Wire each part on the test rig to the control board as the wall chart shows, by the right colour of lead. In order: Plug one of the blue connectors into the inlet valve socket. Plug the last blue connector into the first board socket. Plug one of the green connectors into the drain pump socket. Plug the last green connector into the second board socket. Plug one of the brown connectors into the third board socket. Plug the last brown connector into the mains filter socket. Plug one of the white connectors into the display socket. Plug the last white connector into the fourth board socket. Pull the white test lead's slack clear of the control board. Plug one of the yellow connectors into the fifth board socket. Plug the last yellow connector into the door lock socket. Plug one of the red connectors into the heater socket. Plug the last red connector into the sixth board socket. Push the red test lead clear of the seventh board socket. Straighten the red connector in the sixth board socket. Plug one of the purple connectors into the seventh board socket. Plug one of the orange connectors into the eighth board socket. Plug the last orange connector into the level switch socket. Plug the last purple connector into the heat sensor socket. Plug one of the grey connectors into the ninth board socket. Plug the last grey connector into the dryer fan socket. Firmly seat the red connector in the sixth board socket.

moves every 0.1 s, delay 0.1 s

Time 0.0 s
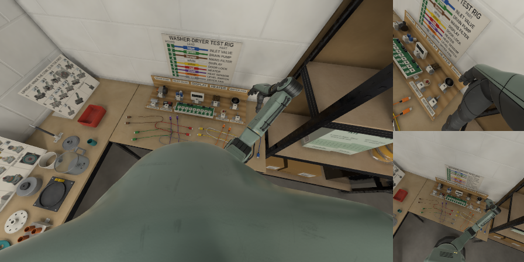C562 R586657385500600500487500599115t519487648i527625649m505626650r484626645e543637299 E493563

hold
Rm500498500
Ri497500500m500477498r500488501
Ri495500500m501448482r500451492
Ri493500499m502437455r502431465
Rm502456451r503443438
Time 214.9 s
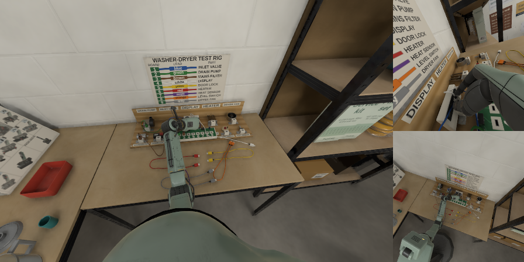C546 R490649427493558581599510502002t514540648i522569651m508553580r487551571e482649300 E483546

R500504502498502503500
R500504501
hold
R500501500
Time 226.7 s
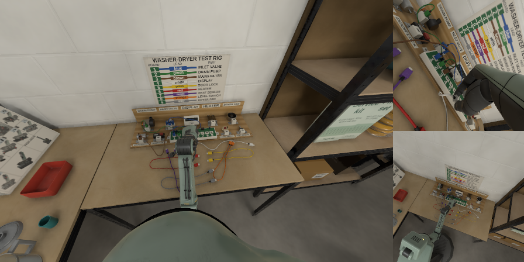C546 R496655382541584535463480591001t509540648i523567650m508554576r487551568e493664268 E483546

R510528495493483484500
R510521500495490491500
R509514503498496497500
R506507503
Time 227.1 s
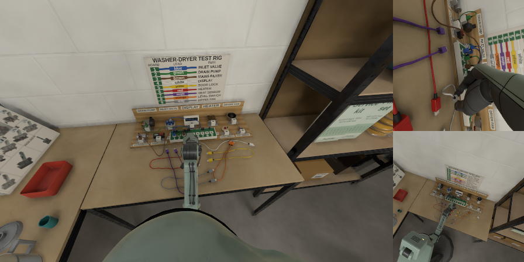C546 R500666381550578538441498581001t509540648i523567650m508554576r487551568e495665264 E483546

R502503501500500500500t507510498i501492498r499501499
Rt508508499i500495499m500500501r500500501
Rm500500502r500499502
Ri500493498m500500503r500499503
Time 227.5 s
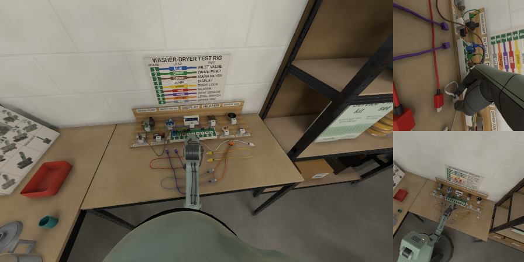C546 R502667381550578538441498581002t512540649i522568651m508554577r486551568e495665264 E483546

Rm500499503r500499502
hold
hold
Rt502504499i501496499
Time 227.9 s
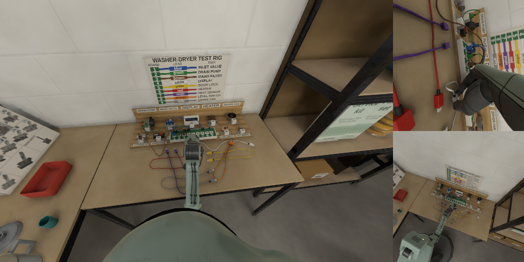C546 R501667381550578538441498581002t513539649i522569651m508553580r486550571e495665264 E483546

Rt499500500i500501500m500501499
Rt500499500
hold
Rt501499500i500501500
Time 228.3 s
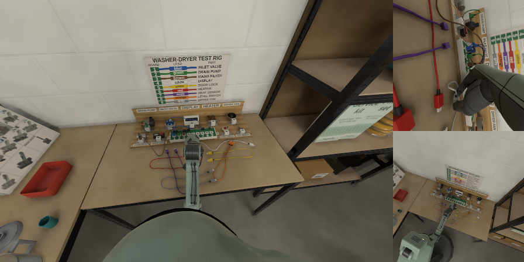C546 R501667381550578538441498581005t513538649i522570651m508554579r486550571e495665264 E483546

Rt501499500i500502500
Rt501495499i499506499m500499501r500500501
Rt503495499i499508499m500500502r500499504
Rt504496500m500502505r500499506
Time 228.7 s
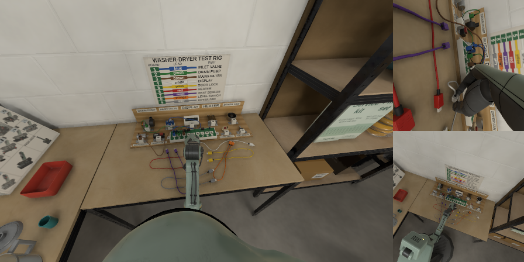C546 R501667381550578538441498581010t514535649i521574650m508553580r486550572e495665264 E483546

Rt504500500m500502505r500499506
Rm500497506r500499504
Rt502502500m500498505r500500503
R500492500i500499500m499499504
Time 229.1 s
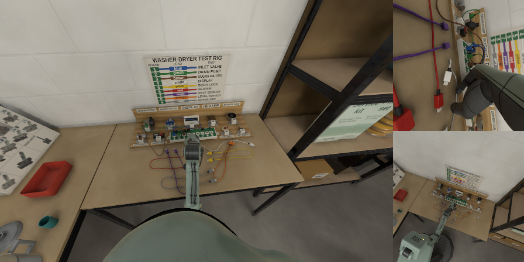C546 R501667381550578538441498581013t518533649i521579650m508552587r487548578e495665264 E483546

R500480500r500500501
R498466499501500498500m500500501
R496456497504500494500
R494471496505500492500
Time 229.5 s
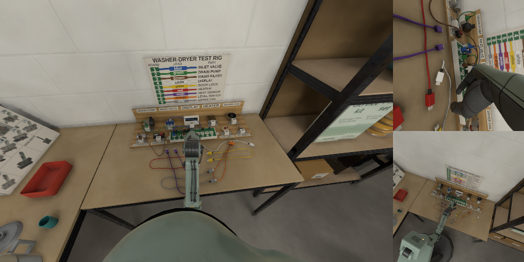C546 R501656381552576539441498581012t519534649i521578650m508552589r487548580e494664270 E483546

R495504495505500493500
R497521497504500495500t500498500i499502500
R498519499
R499511500
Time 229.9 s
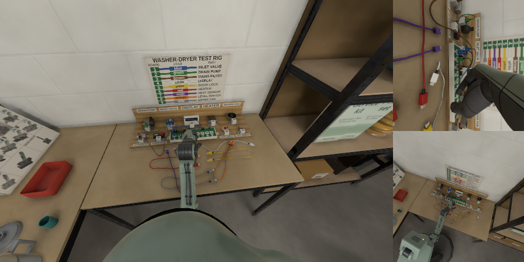C546 R500656380558568544441498581013t519533649i520579650m508552589r487548580e493665263 E483546

hold
hold
hold
hold
R511494502499502500500
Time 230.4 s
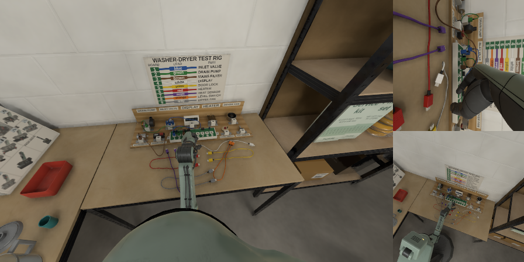C546 R499658380558568544441498581015t519532649i520580650m508552589r487548580e493665262 E483546

R524488504499506500500
R537487506499512501500
R547488508498517501500
R552490509497520501500
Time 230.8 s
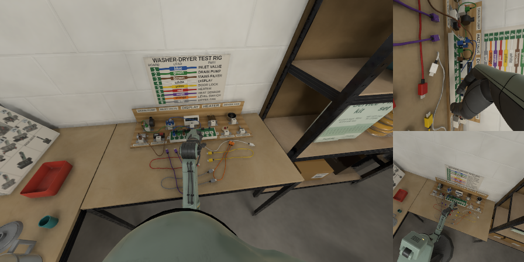C546 R512654381563570535452499588015t519532649i520580650m508552589r487548580e495664271 E483546

R554491509498521501500
R556492509499521500500
R557493509499521500500
R556495509499521500500
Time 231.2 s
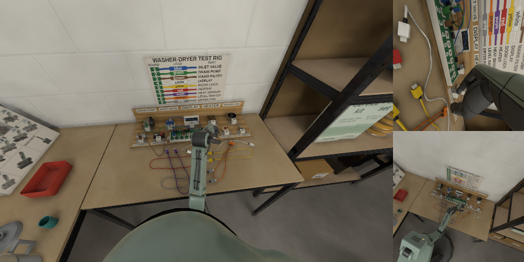C546 R536650384569571513481501598015t519532649i520580650m508552589r487548580e500659284 E483546

R556496510500521499500
R556498509500522498500
R557500509501522498500
R556504509502521497500
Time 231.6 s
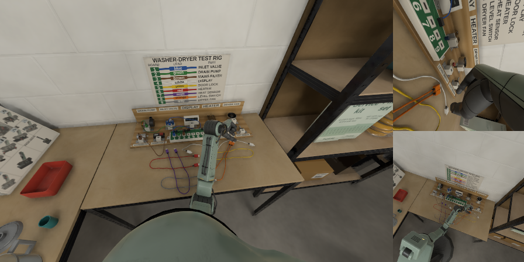C546 R561649387569571489514502599015t519532649i520580650m508552589r487548580e507652296 E483546

R554508509502520496500
R543514507501517496500
R531517505501513497500
R517517503
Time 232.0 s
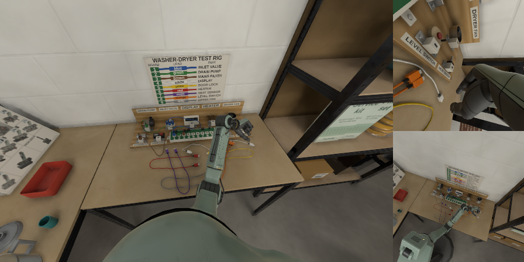C546 R582654390566569470542500591015t519532649i520580650m508552590r487548580e513646303 E483546

R507513501501501499500
R501508500
hold
hold
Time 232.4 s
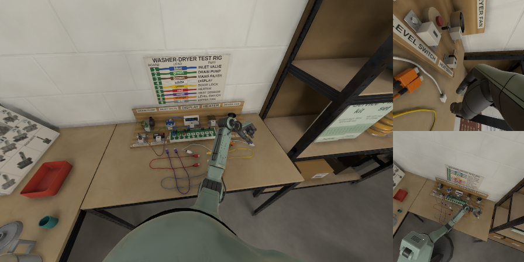C546 R586658390566568468545499590015t519532649i520580650m508552590r487548580e514646303 E483546

hold
hold
R501508500
R503517499
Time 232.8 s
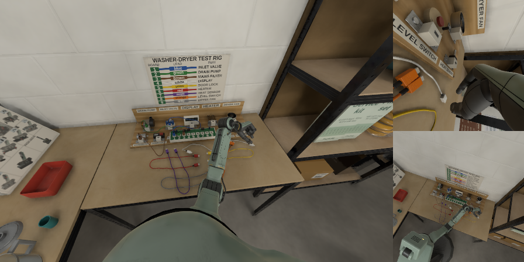C546 R586659390566568469544498590015t519532649i520580650m508552590r487548580e514647303 E483546

R504520498
R503518498
R502514498
R502510498
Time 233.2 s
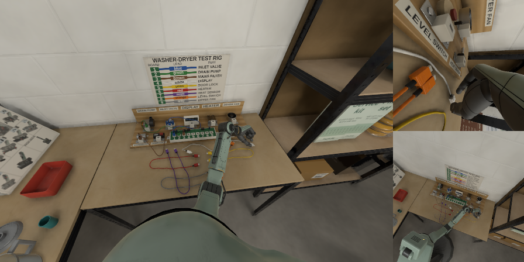C546 R587667389566568469544499590015t519532649i520580650m508552590r487548580e513648300 E483546

hold
R500501500
Rt501503500i500498500
Rt501506499i501495499m500500499r500500499
Rt501510498i501491498m500499496r500500496
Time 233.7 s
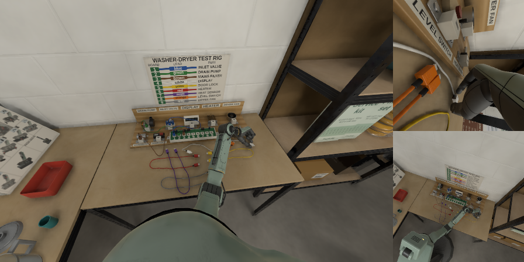C546 R588668389566568469544498590014t519533649i520579650m508552589r487548580e513648300 E483546

Rt501507498
Rt501505499i501494499m500500496r500500496
Rt501506498i501493498m500500496r500500497
Rm500500496r500500497
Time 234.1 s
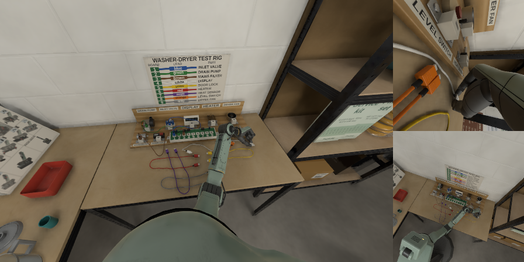C546 R587668389566568469544498590003t520540647i521573649m508552585r487549575e513648300 E483546

Rt500507498i501493498m500500496r500501497
Rm500500496r500501497
Rm500500496r500501497
Rt501507499i501492498r500501497
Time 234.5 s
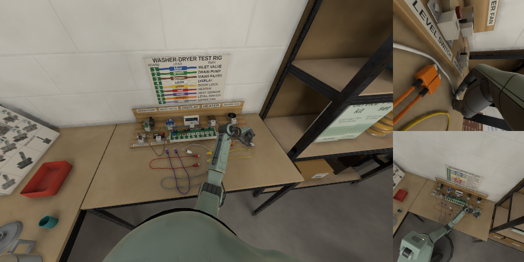C546 R588668389566568469544498590002t519541647i521572649m508552579r487550571e513648300 E483546

Rt501506499i501493498m500501498r500501497
Rt501508498i501491497r500501498
R500499499t502512496i502488496m500502499r500501499
R495490497t502514495i503485495m500501499
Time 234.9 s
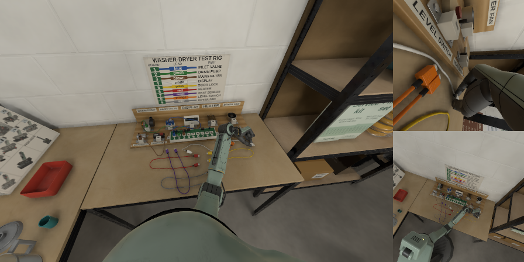C546 R587668389566568469544498590002t519542647i521572649m508553577r486551568e513649300 E483546

R487479495t501507498i501492498m500501499r500501499
R473473489502501500500t501507498
R460474483504502501500
R453477480507503503500t502510497i502489496
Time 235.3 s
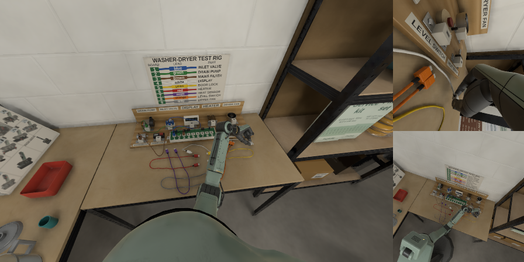C546 R579660385565569470545496589002t520542647i521572649m509554576r486552567e509651297 E483546

R450481479509504504500t502512496i503486495
R448484479510505505500t502515495i503484494
R447485479511506506500t502517494i503482493
R447486481512507506500t502520493i503480492
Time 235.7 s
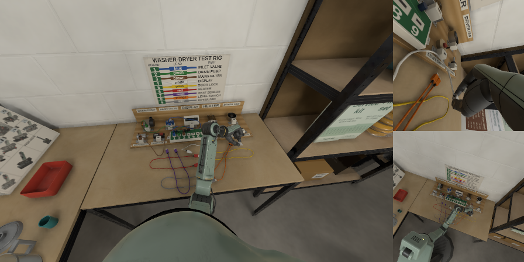C546 R557652377559577478550486586002t520542647i522571649m509554576r486552567e500656289 E483546

R446488482513507507500
R446488483514507508500t503520493i503479492
R446487485515507509500
R445487489516508510500
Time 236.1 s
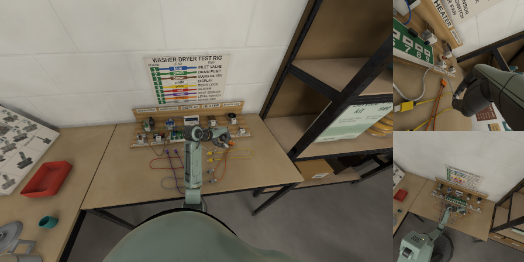C546 R533646369549587491560474576001t520542647i522571649m509554576r486552567e492659283 E483546

R445488492518509512500
R446488498521511514500
R447488504523512516500
R453489515524512518500
